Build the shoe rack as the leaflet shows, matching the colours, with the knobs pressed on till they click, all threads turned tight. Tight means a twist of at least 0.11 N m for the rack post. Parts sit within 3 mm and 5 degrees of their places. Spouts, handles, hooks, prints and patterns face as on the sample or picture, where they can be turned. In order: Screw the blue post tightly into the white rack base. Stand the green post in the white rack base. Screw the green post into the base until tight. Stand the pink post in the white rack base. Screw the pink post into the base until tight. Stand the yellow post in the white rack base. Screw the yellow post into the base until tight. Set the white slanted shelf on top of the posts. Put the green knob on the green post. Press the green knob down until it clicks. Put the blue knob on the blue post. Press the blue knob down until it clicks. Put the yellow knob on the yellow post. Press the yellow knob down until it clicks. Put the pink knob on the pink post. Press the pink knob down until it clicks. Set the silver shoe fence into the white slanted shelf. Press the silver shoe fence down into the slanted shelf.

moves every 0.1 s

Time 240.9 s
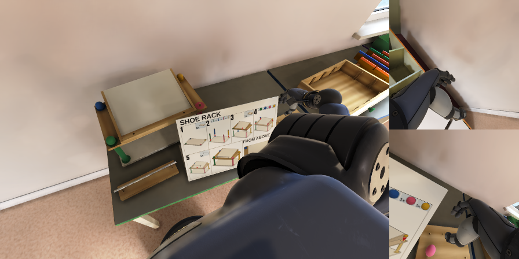C557 R602648373500599513497487599046t515516624i524577625m506577625r490540566l479539559e599605266 L339614220447576537563564456078t515499624i521407626m504407625r488406622l472405607e401541134 E460556

R517533468499508500500
R512542479499508500500
R506544489500506500500
R502536496500504500500
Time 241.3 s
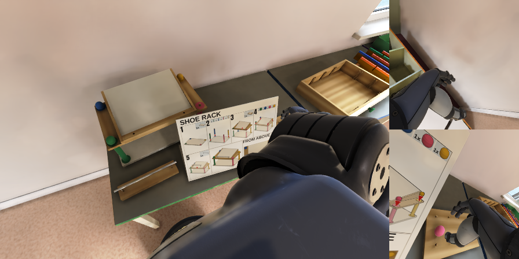C557 R606665365501599512507488599046t515516624i524577625m506577625r490540566l479539559e593610258 L339614220448577537563564456078t515499624i521407626m504407625r488406622l472405607e401541134 E460556

R501525498
R500513499
hold
hold
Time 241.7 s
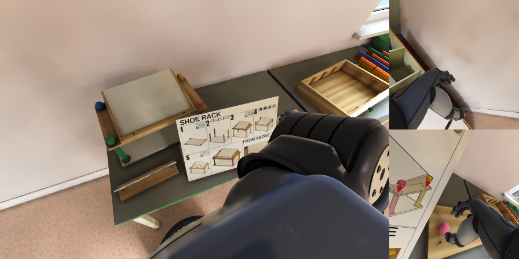C557 R606670365501599512508488599046t515516624i524577625m506577625r490540566l479539559e591612258 L339614220448576537563564456078t515499624i521407626m504407625r488406622l472405607e401541134 E460556

hold
R500507501500501500500
R500514500
R500519500
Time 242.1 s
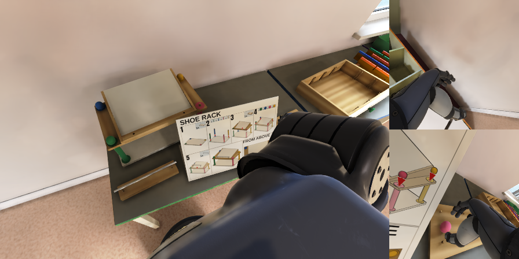C557 R606674365501599512509488599046t515516624i524577625m506577625r490540566l479539559e590613259 L339614220448577537563564456078t515499624i521407626m504407625r488406622l472405607e401541134 E460556

R500520500
R500517500
R500514500
R501508500
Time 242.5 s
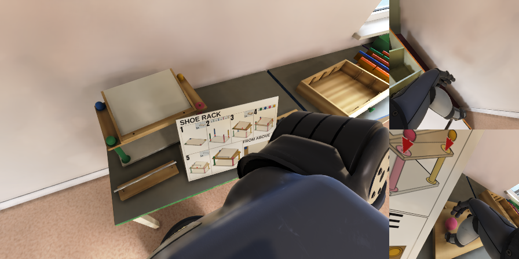C557 R606682365501599512509488599046t515516624i524577625m506577625r490540566l479539559e588614261 L339614220448577537563564456078t515499624i521407626m504407625r488406622l472405607e401541134 E460556

hold
hold
Rt500505500i500496500m500496500
Rt500513500i500488500m500488500
Ri500488500m500488500
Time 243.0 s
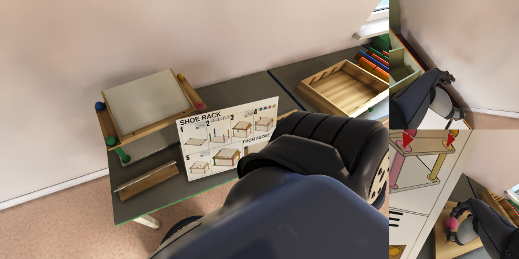C557 R606682365501599512509488599030t515524624i524569626m506570625r490540566l479539559e588614261 L339614220448577537563564456078t515499624i521407626m504407625r488406622l472405607e401541134 E460556

Rt500502500i500498500m500498500
Rt501504499i499499499m500500499r500500499l500500499
Rt501510497i499497498m500497498r500500497l501500497
R500499500t501513497i499494498m500494498
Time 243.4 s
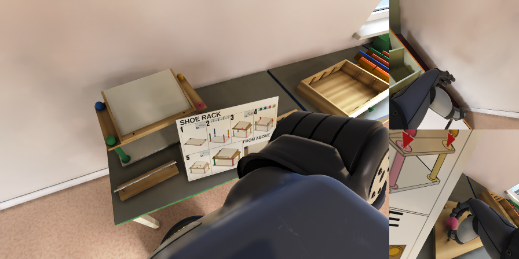C557 R606682365501599512509488599026t515527624i523568625m506568625r490540564l479539558e588614261 L339614220448577537563564456078t515499624i521407626m504407625r488406622l472405607e401541134 E460556

R500492500r500500497l501501497
R500485500i499493499r500500497l501500498
R500483500l500500498
R500485500r500500497l500500498
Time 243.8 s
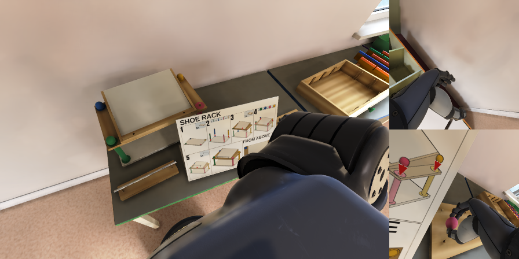C557 R606676365501599512509488599025t515527624i523567625m506568625r490540561l479539555e589613259 L339614220448576537563564456078t515499624i521407626m504407625r488406622l472405607e401541134 E460556

R500491500t501511497l500500498
R500497500r500501497l500501498
hold
hold
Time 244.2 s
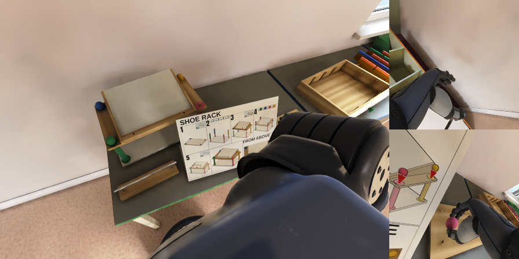C557 R606674365501599512509488599025t515527624i523567625m506568625r490541558l479540552e590613259 L339614220448577537563564456078t515499624i521407626m504407625r488406622l472405607e401541134 E460556

R500490500r500501498l500501499
R500479500
R499472501500499500500
R498467502r499501499l500501499e506494498
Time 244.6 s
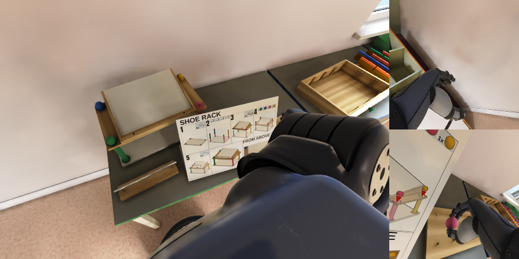C557 R606665365501599512508488599025t515527624i523567625m506568625r490542556l478541552e592611258 L339614220448576537563564456078t515499624i521407626m504407625r488406622l472405607e401541134 E460556

R496460507500497500500
R492457513500496500500
R486460523500496500500
R481466531500496500500
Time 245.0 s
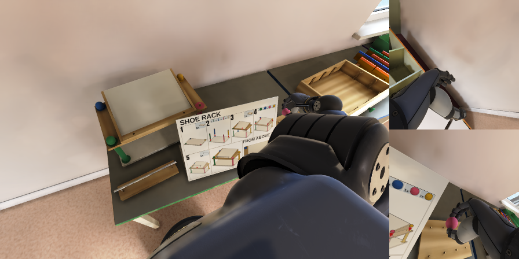C557 R601647373500599513503487599025t515527624i523567625m506568625r490542556l478542551e596607262 L339614220447576537563564456078t515499624i521407626m504407625r488406622l472405607e401541134 E460556

R477473537500496500500
R475479540500496500500
R474481541500496500500
R474482541500496500500
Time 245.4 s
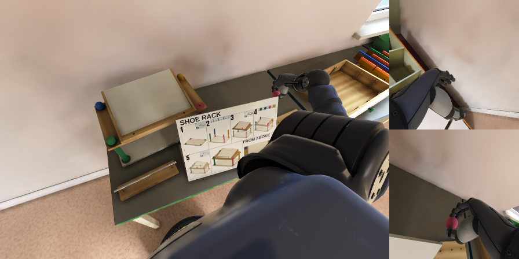C557 R590637390500599512497488599025t515527624i523567625m506568625r490542556l478542551e598605279 L339614220448577537563564456078t515499624i521407626m504407625r488406622l472405607e401541134 E460556

R474482541500496500500
R474482541500495500500
R470482538500495500500
R466483532501496500500
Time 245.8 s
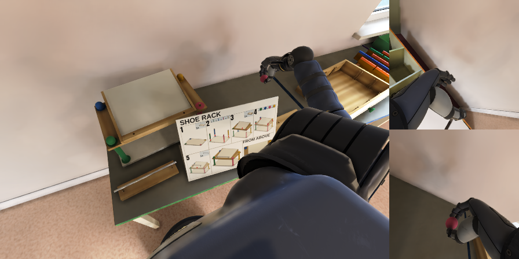C557 R578630408499599511490489599025t515527624i523567625m506568625r490542556l478542551e597600299 L339614220448577537563564456078t515499624i521407626m504407625r488406622l472405607e401541134 E460556

R459486518501496500500
R453489504500496500500
R452493490500496500500
R453496480501496501500
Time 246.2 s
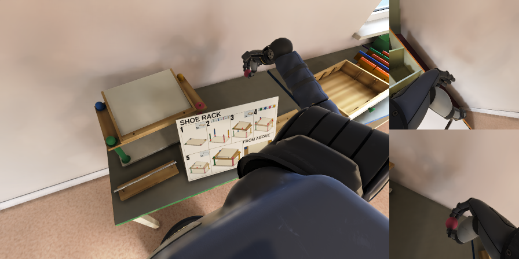C557 R558626408499599512484488598025t515527624i523567625m506568625r490542556l478542551e593599307 L339614220448577537563564456078t515499624i521407626m504407625r488406622l472405607e401541134 E460556

R455499474500495501500
R456500473500495501500
R456500473500496500500
R456500473500496500500
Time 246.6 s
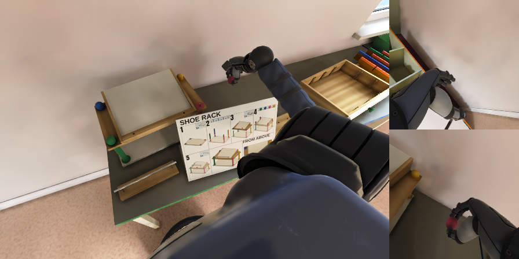C557 R538625396498599512477488597025t515527624i523567625m506568625r490542556l478542551e590603305 L339614220447576537563564456078t515499624i521407626m504407625r488406622l472405607e401541134 E460556

R456500473500495501500
R456500472499495501500
R457500472499496500500
R457502473500496500500e486507505
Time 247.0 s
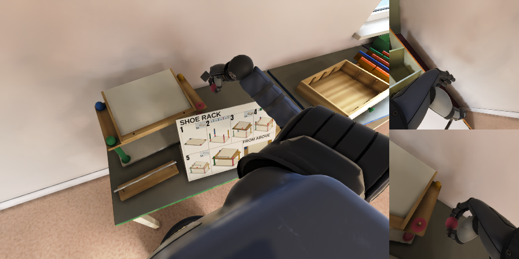C557 R518626384497599512471488595025t515527624i523567625m506568625r490542556l478542551e585608305 L339614220447577537563564456078t515499624i521407626m504407625r488406622l472405607e401541134 E460556

R459507475500495500500
R465512478500496500500
R479517487499498501500
R492517495499498501500
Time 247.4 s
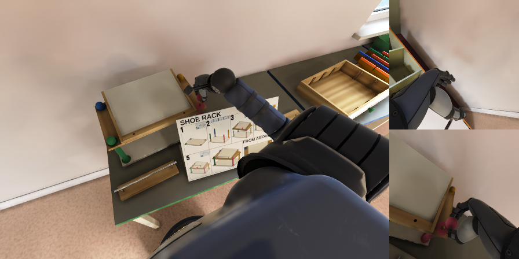C557 R506632377496599511467488594025t515527624i523567625m506568625r490542556l478542551e579612305 L339614220448577537563564456078t515499624i521407626m504407625r488406622l472405607e401541134 E460556

R499512499500499500500
hold
hold
hold
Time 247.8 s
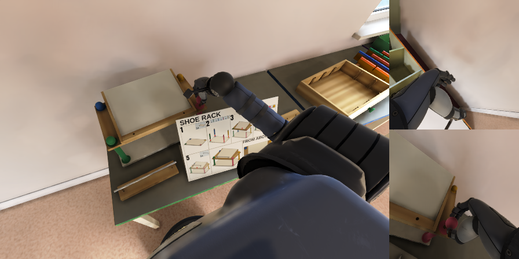C557 R505634377496599511466488593025t515527624i523567625m506568625r490542556l478542551e579613304 L339614220448577537563564456078t515499624i521407626m504407625r488406622l472405607e401541134 E460556

R500504501
R501507502
R501508501
R500508500
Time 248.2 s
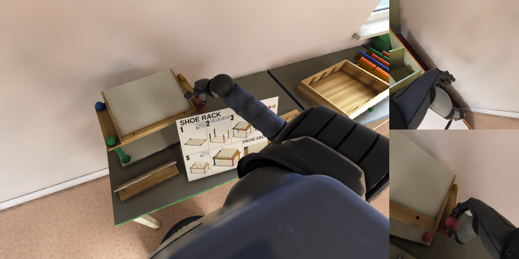C557 R505636377496599511466488593025t515527624i523567625m506568625r490542556l478542551e579613303 L339614220448577537563564456078t515499624i521407626m504407625r488406622l472405607e401541134 E460556

R500508500
R500507500
hold
hold
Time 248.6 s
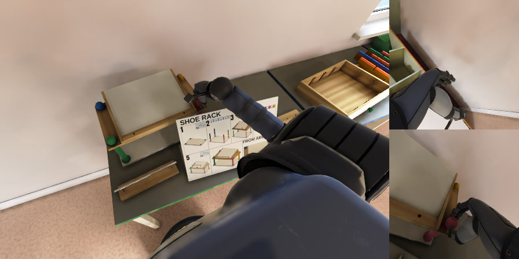C557 R505639377496599512466488593025t515527624i523567625m506568625r490542556l478542551e579614302 L339614220448576537563564456078t515499624i521407626m504407625r488406622l472405607e401541135 E460556

R500502502
R500501501
Rt500509498i500496499m500496499r500501500
Rt500503500i500499500m500499500r500501500
